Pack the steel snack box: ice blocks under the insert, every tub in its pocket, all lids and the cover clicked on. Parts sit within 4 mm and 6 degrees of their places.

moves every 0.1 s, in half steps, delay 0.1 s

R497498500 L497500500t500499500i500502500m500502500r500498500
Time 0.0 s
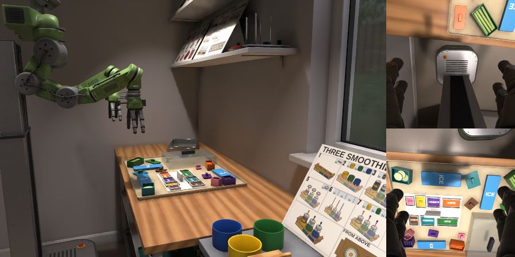C509 R429552594500600500461500592126t518426647i518574647m482574647r482426647e357514587 L383549678500600500539500408126t518574647i518426647m482426647r482574647e311514677

Lt500498499i500502499m500502499r500496500
Lt500484504i500502499m500502499r500481505
L498498501t500468507i500504500m500504500r500480505
Lt500468506i500506500m500506500r500480504
Lt500468502r500479502
Lt500477499i500503500m500503500r500479501
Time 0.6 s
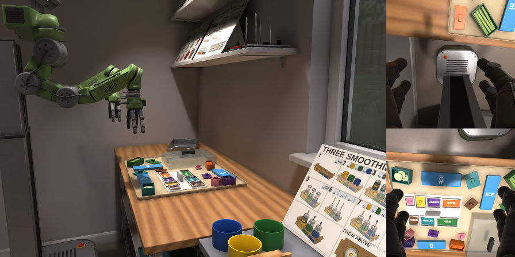C509 R429552594500600500461500592126t518426647i518574647m482574647r482426647e357514587 L383549678500600500539500408093t518542653i518433646m482433646r482552651e311514677

Lt500483497r500480499
Lt500488496r500480498
Lt500490495r500481497
Lt500492496r500484496
Lr500489496
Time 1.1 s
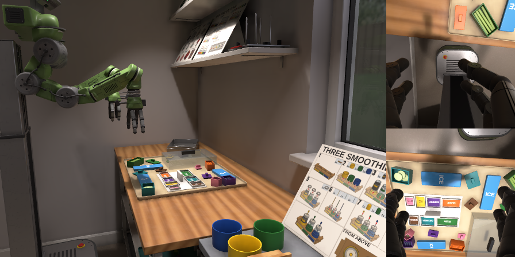C509 R429552594500600500461500592126t518426647i518574647m482574647r482426647e357514587 L383549678500600500539500408065t518516648i518434646m482434646r482521650e311514677

hold
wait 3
L496498498
hold
L496498501
hold
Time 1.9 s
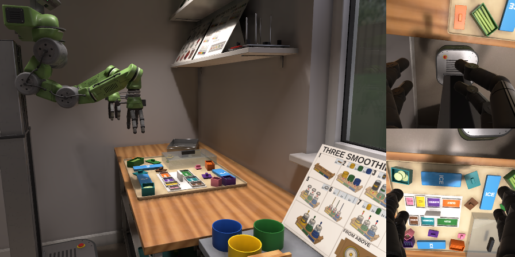C509 R429552594500600500461500592126t518426647i518574647m482574647r482426647e357514587 L383549678500600500539500408062t518513646i518434646m482434646r482514647e311514677

hold
R487510515 L504502499500490500500
R474524532 L513506500500480500500
R470532543 L516510501500470500500
R469534549 L515510503500464500500
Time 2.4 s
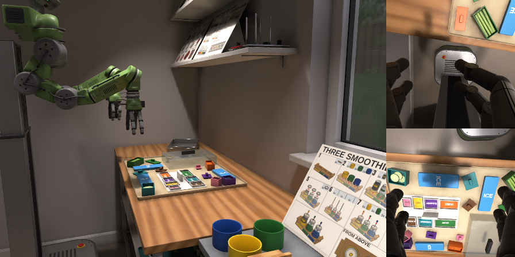C509 R426556598500600500461500592126t518426647i518574647m482574647r482426647e353518588 L385550678500600500548500412062t518513646i518434646m482434646r482514647e314515677

R469538549 L515508503502462499500
R469542542e474522500 L514508505502462499500
R472546529e475516497 L511508504500460500500
R476544518 L508506507500460500500
R486526508 L508504507500462500500
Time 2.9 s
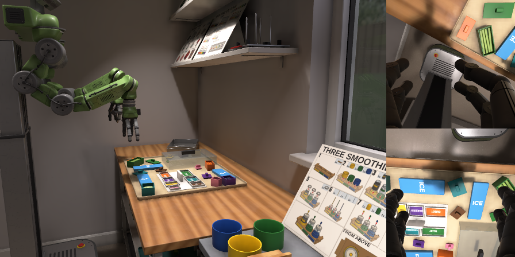C509 R419566608500600499461501592126t518426647i518574647m482574647r482426647e348523588 L389553679499600500574501432062t518513646i518434646m482434646r482513647e317517677

R494508502 L505504506500462500500
L503504508502462499500
L502504509502462499500
L502504509500462500500
L502502509500460500500
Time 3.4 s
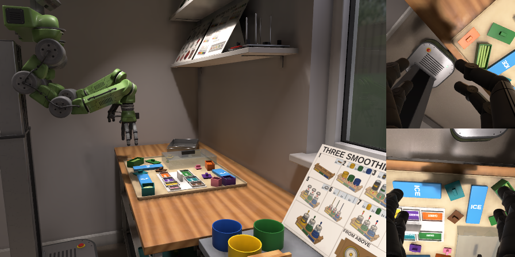C509 R418569610500600500461500592126t518426647i518574647m482574647r482426647e346525587 L391554681499600501593501463062t518513646i518434646m482434646r482513647e319519677

L500502510500460500500
L499502511500462500500
L497502510500462500500
L499500508501462502500
L499500508501462502500
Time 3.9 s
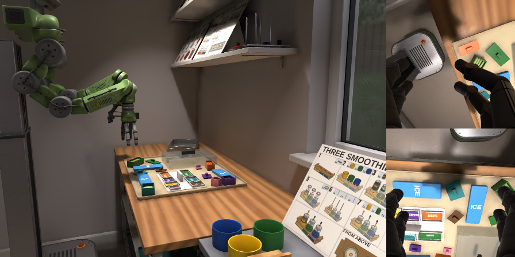C509 R418569610500600500461500592126t518426647i518574647m482574647r482426647e346525587 L391555684498600500600502502062t518513646i518434646m482434646r482513647e320519678

L499500511500462500500
L497500510500462500500
L497500510500462500500
L499498508500460500500
L500498510500460500500
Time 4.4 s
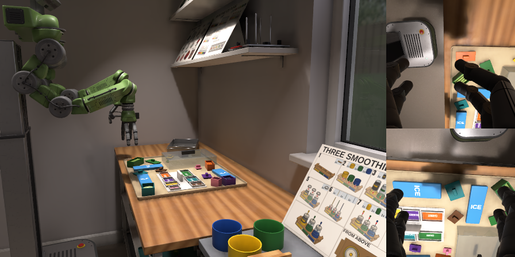C509 R418569610500600500461500592126t518426647i518574647m482574647r482426647e346525587 L391555687498600499593502537062t518513646i518434646m482434646r482513647e321519679

L502500509500462500500
L503500508500462500500
L503500508500462500500e504490502
L503500508500462500500e502486503
L503498508500462500500e504492502
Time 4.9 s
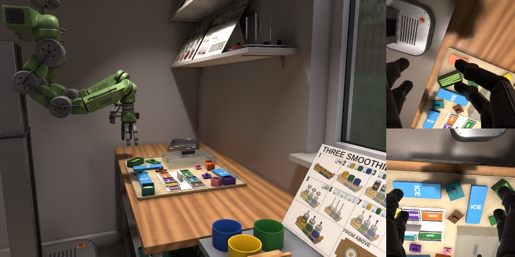C509 R418569610500600500461500592126t518426647i518574647m482574647r482426647e346525587 L392555689498600498576503565062t518513646i518434646m482434646r482513647e322518679

L504498505500460500500e507498502
Re501508502 L504498505500460500500
L505500504500462500500e507500502
L504500502500468500500
L503498500500476500500e501494502
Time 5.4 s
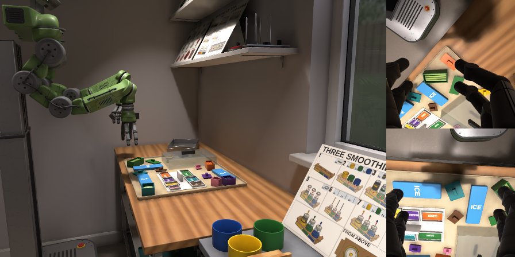C509 R418569610500600500461500592126t518426647i518574647m482574647r482426647e346525587 L394555690498600497547503588062t518513646i518434646m482434646r482513646e323517680

L500500500499488498500
L497498500499496498500
hold
hold
hold
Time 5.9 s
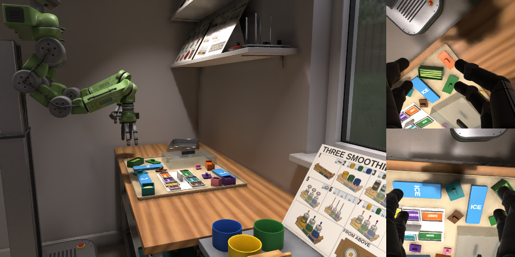C509 R418569610500600500461500592126t518426647i518574647m482574647r482426647e346525587 L394555690499600497537503593062t518513646i518434646m482434646r482513647e323517680

hold
R497498500
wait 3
B501500498
B503500490
B506500479
R499500498 B508499468
B511498458
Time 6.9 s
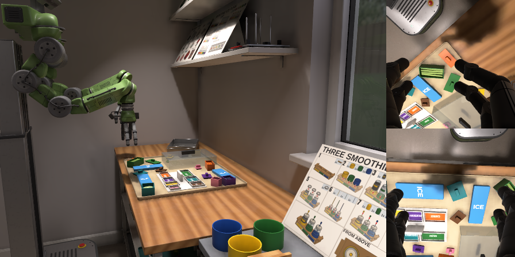C509 R418569605500600500465500594126t518426647i518574647m482574647r482426647e346525586 L398555687499600497541503591062t518513646i518434646m482434646r482513646e328517680

L502500499 B514498449
B517498441
B519498433
B520498427
B521497424
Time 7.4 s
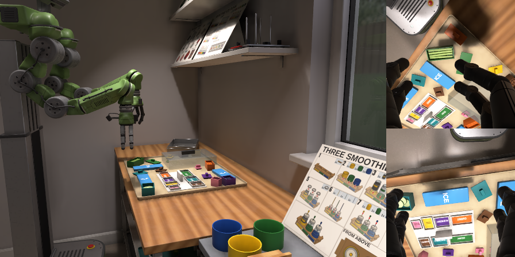C509 R420569586500600500482500598126t518426647i518574647m482574647r482426647e346525580 L416555670498600497557503582062t518513646i518434646m482434646r482513647e344517676

B522497421
B522497420
B522497420
B521497422
B520497425
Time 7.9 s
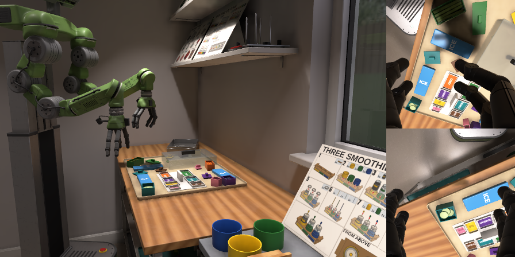C509 R416569556500600500512500599126t518426647i518574647m482574647r482426647e343525572 L436555637497600498578503562062t518513646i518434646m482434646r482513647e369517664

B519498431
L496498501500500500500 B517498437
B515498445
B513498454
B510499464
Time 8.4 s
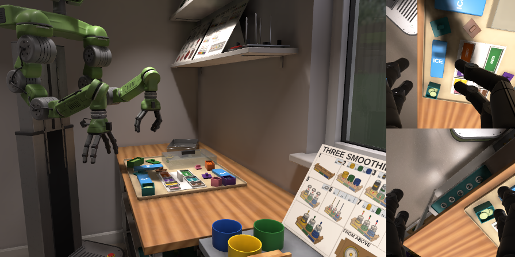C509 R405569532500600500536500593126t518426647i518574647m482574647r482426647e338525566 L445555606497600499591504541062t518513646i518434646m482434646r482513647e387517649

B507500474
B504500484
hold
hold
hold
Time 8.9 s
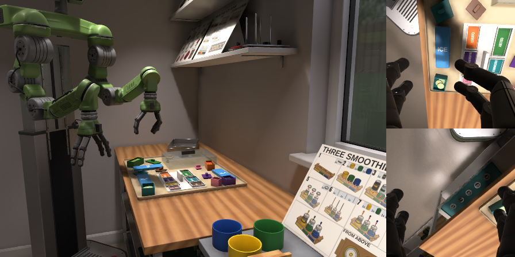C509 R400569524500600500544500590126t518426647i518574647m482574647r482426647e337525564 L446555595497600499594504533062t518513646i518434646m482434646r482513647e392517642

hold
hold
hold
R498504501 L498504501
R498514501e500516500 L498514501e500516500
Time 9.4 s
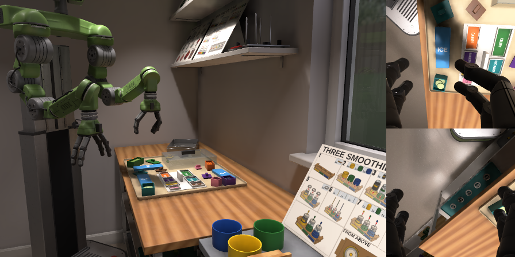C509 R400569525500600500544500590126t518426647i518574647m482574647r482426647e337525564 L446555595497600499594504533062t518513646i518434646m482434646r482513647e392517642

R498526501e502530499 L497526502e500530500
R498540501e500540500 L498538501e500540500
R498550501e498546501 L500548500e500546500
R498552501e498548501 L500552500e500550500
R498548501e500548500 L498550501e500550500
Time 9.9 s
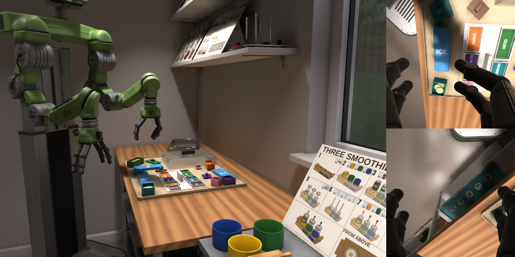C509 R400578525500600500544500590126t518426647i518574647m482574647r482426647e337533564 L446564595497600499594504533062t518513646i518434646m482434646r482513647e392525642

R498542501e500546500 L497544502e500546500
R498540501e500544500 L497540502e500544500
R498540501e500542500 L498540501e502542499
R498542501e500542500 L498542501e502542499
R498540501e500542500 L498540501e502540499
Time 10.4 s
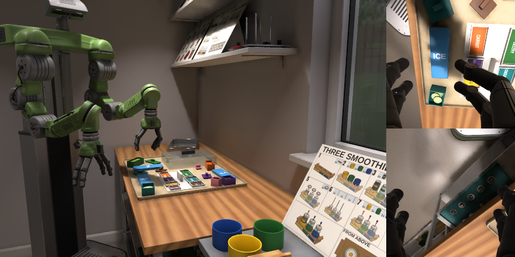C509 R400590525500600500544500590126t518426647i518574647m482574647r482426647e337545564 L446577595497600499594504533062t518513646i518434646m482434646r482513647e392538642

R498542501e500542500 L498540501e500542500
R498542501e500542500 L498542501e500542500
R498540501e500542500 L498540501e502542499
R498538501e502542499 L498538501e502540499
R498536501e502540499 L498536501e502538499
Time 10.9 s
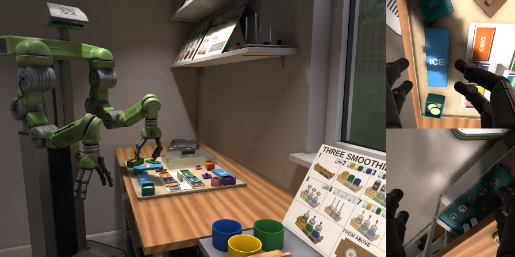C509 R400602525500600500544500590126t518426647i518574647m482574647r482426647e337556564 L446588595497600499594504533062t518513646i518434646m482434646r482513647e392549642

R498530501e502536499 L498530501e502534499
R498518501e504526499 L498518501e502524499
Re502512499 Le502510499
hold
hold
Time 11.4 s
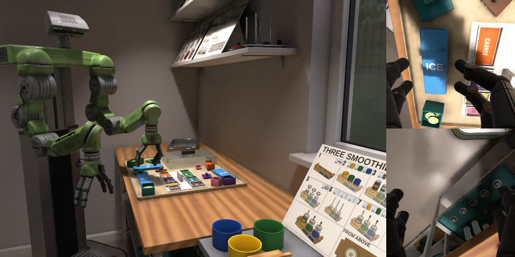C509 R400608525500600500544500590126t518426647i518574647m482574647r482426647e337564564 L446594595497600499594504533062t518513646i518434646m482434646r482513646e392556642

hold
L496518488
L492538476500502500500e501520492
L490558477e496524495
L493566485
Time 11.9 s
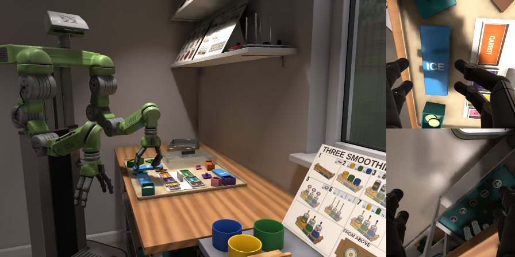C509 R400608525500600500544500590126t518426647i518574647m482574647r482426647e337564564 L446598593496600499595504532062t518513646i518434646m482434646r482513646e392558641

L495558494
L499542498
L498528501
L498518501
L498508501
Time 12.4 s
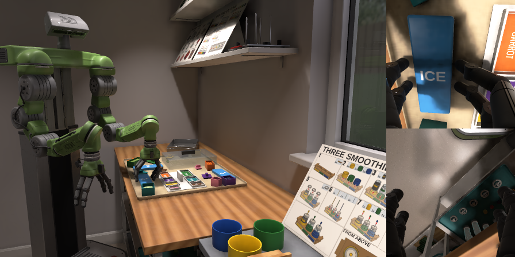C509 R400608525500600500544500590126t518426647i518574647m482574647r482426647e337565564 L445612590496600499595504532062t518513646i518434646m482434646r482513646e391565641

hold
hold
Lt500490498i500513502m500513502r500489497
Li500517503m500517503
Lt500492498i500516502m500516502r500491497
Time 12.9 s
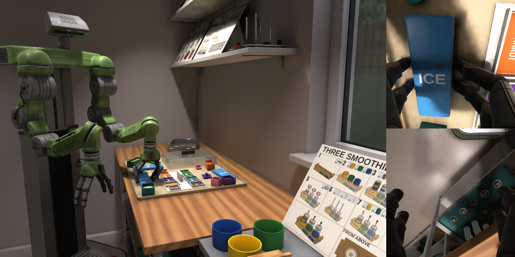C509 R400608525500600500544500590126t518426647i518574647m482574647r482426647e337565564 L445613590497600499595504532053t518509646i518439647m482439647r482509645e391566642

Lt500490496i500519502m500519502r500491496
L498500501t500485493i500520502m500520502r500485493
Lt500480489r500483491
Lt500477487
Lt500475486r500483491
Lt500475485r500483490
hold
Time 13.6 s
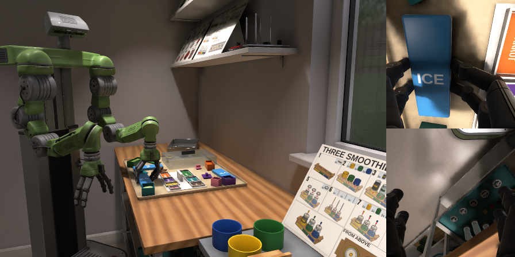C509 R400608525500600500544500590126t518426647i518574647m482574647r482426647e337565564 L445613590496600499595504532050t519504645i518438647m482439648r482505644e391566642

hold
L503474513500498500500
L508452529500494500500
L515448559500488500500
L522456587500482500500
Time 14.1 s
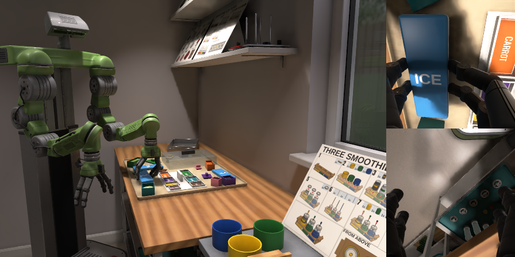C509 R400608525500600500544500590126t518426647i518574647m482574647r482426647e337565564 L446608593497600499594504534050t519501644i518436647m482436647r482503642e391563643

R500498503 L527466603500478500500
L529474606501478502500
L530478608501478502500
L529480609501478502500
L529480609501478502500
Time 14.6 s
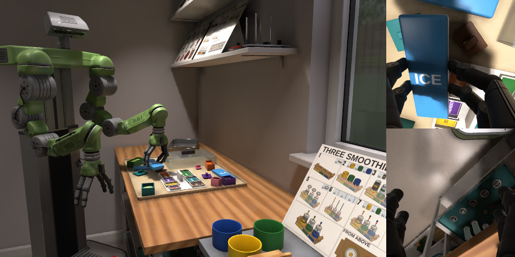C509 R400608525500600500544500590126t518426647i518574647m482574647r482426647e337565564 L453600619497600497586504550050t519501644i518436647m482436647r482503642e388559650

L526480609501478502500
L526480609502478499500
L524480610502478499500
L523482611501478502500
L523482611501478502500
